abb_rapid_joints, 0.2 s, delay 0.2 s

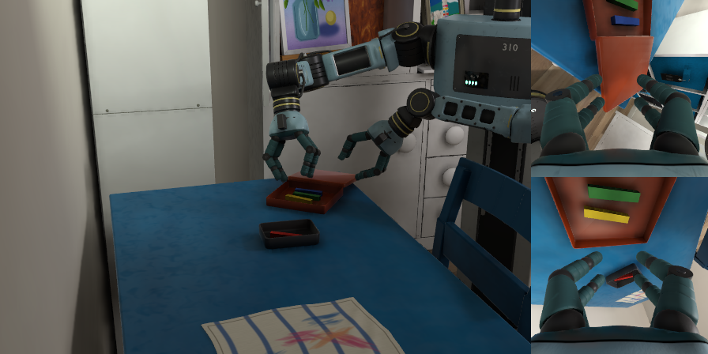R joints 59 57 -51 89 -98 75 101, 583 -282 84, 33 33 -89, -28 93 24, 44, tips 18 -30 131, 19 30 131, -19 30 131, -19 -30 131. L joints 68 3 -88 97 -130 52 16, 384 -235 56, 21 -68 -70, 2 -71 70, 45, tips 19 31 131, 19 -30 131, -19 -30 131, -19 30 131. Torso joints 572. Camera 1789 467 570, -78 -53 -33, -56 83 -2
T_ROB_R: MoveAbsJ [59.1,56.8,-51.1,88.9,-97.6,75.2,100.7], vmax, fine, tool0;
T_ROB_R: g_MoveTo 43.7;
T_ROB_R: Set_thumb [18.5,-29.9,131.0];
T_ROB_R: Set_index [18.6,29.9,131.0];
T_ROB_R: Set_middle [-18.6,30.0,130.6];
T_ROB_R: Set_ring [-18.6,-29.9,130.6];
T_ROB_L: MoveAbsJ [68.5,2.8,-87.5,97.5,-130.2,52.0,15.8], vmax, fine, tool0;
T_ROB_L: g_MoveTo 44.7;
T_ROB_L: Set_thumb [18.6,30.6,131.3];
T_ROB_L: Set_index [18.6,-30.3,130.9];
T_ROB_L: Set_middle [-18.6,-29.9,130.6];
T_ROB_L: Set_ring [-18.6,30.2,131.1];
Set_torso [571.7];

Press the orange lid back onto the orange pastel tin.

T_ROB_R: MoveAbsJ [48.8,76.0,-45.8,98.2,-76.6,78.0,93.7], vmax, fine, tool0;
T_ROB_R: g_MoveTo 44.5;
T_ROB_R: Set_thumb [18.5,-30.4,131.0];
T_ROB_R: Set_index [18.6,31.0,131.1];
T_ROB_R: Set_middle [-18.6,30.9,130.8];
T_ROB_R: Set_ring [-18.6,-30.9,130.8];
T_ROB_L: g_MoveTo 45.1;
T_ROB_L: Set_thumb [18.6,30.8,131.3];
T_ROB_L: Set_index [18.6,-30.8,131.6];
T_ROB_L: Set_middle [-18.6,-30.2,130.7];
T_ROB_L: Set_ring [-18.6,30.6,131.2];
